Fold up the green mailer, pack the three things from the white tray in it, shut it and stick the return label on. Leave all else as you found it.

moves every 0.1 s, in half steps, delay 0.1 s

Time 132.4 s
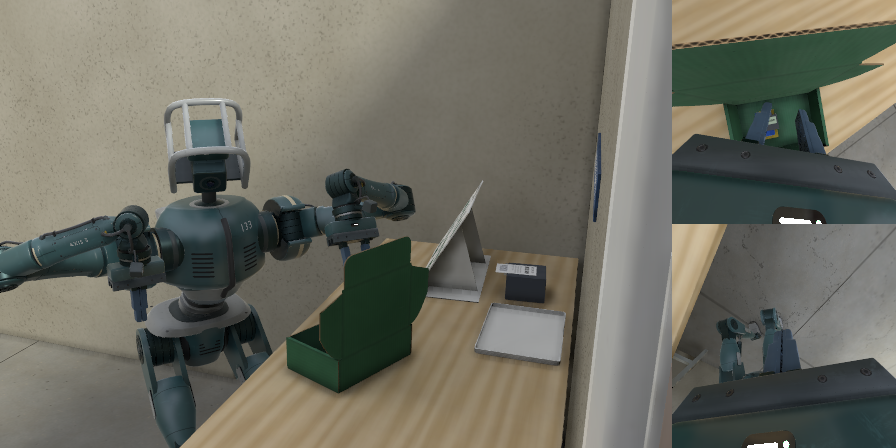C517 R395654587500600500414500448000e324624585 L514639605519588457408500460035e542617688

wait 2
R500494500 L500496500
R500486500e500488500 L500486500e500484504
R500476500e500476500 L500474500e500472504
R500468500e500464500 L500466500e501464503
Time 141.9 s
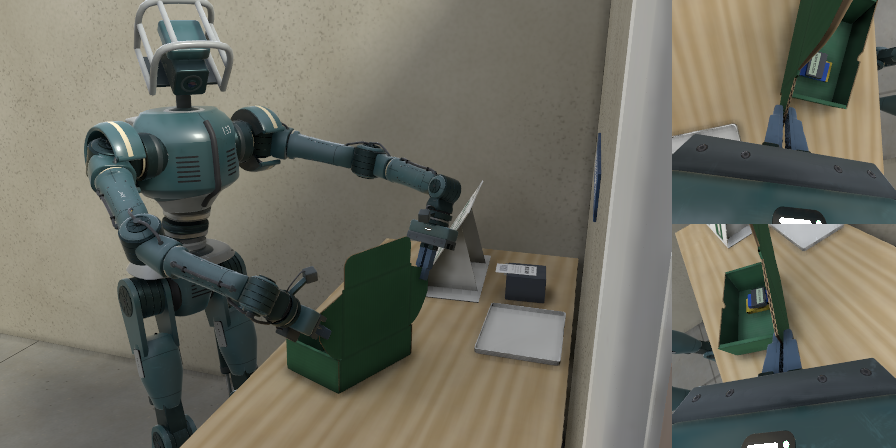C517 R495654569555561557571502430002e403606577 L549648626473593474428498569005e523591702

R484504517495536496500e400512465 L485500513495460496500
R485504517498544499500 L484498510498454499500
R487504518500548500500 L485500509499452502500
R489502519502548501500 L484500506499452502497e503490541
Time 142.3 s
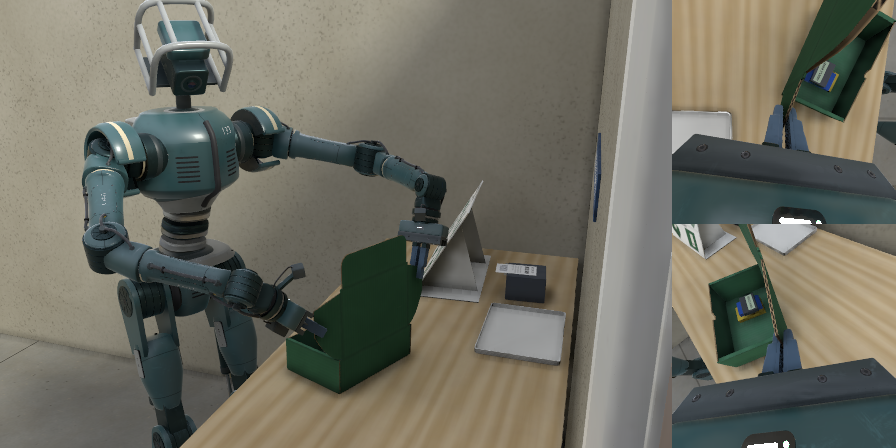C517 R493654572568561540553497415002e385608570 L547648628484593466412502548006e525592715

R491502520502544501500 L485500504499456502500
R493502519501538503500e479474488 L487500500499462502500
R496504518502534501500e486494498 L491500500499464502505
R499504513502524501500 L493500501499474502500
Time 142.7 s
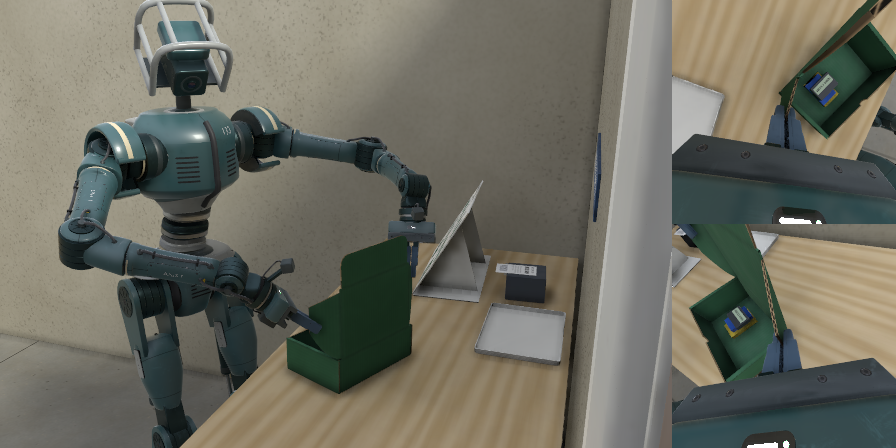C517 R491654575578561517523498403002e375604567 L543648629494592462402502519002e525590721

hold
R502502501 L498500499500498500497
hold
hold
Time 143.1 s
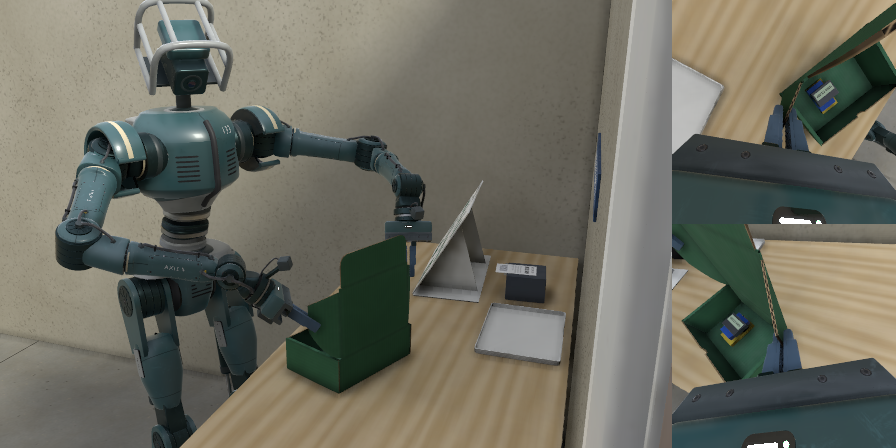C517 R491654577579560509513498401002e374605567 L543648629498592462400501507006e525590723

R500500500500500500500 L500500500500500500509
hold
hold
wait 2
R500502509502516501500 L494500499500484500500
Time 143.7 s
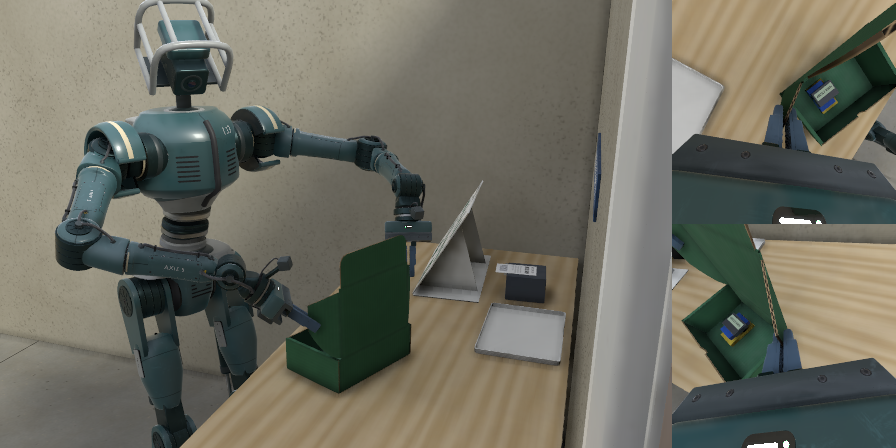C517 R491654577579560510513498401002e374605567 L543648629498592462400501507006e525590723

R501502516502530501500 L488500497500468500500
R503502521502538501500 L486500498498462499500
R505502522502538501500 L486500496497462501500
R505504522500540500500 L485500495497460501500
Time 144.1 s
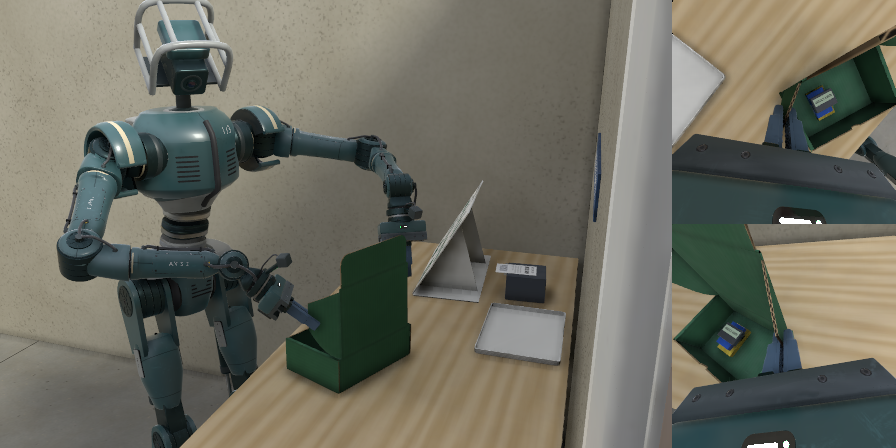C517 R491654579579560492491499400002e373612570 L540648629507592462401502487006e525590724

R504504524499542497500 L482502496496456498500
R505504527499544497500e535554543 L479502497495452497500
R507506528496546494500e544552549 L478504496493452497500
R506508529495546491500e547552555 L475506497489452495500
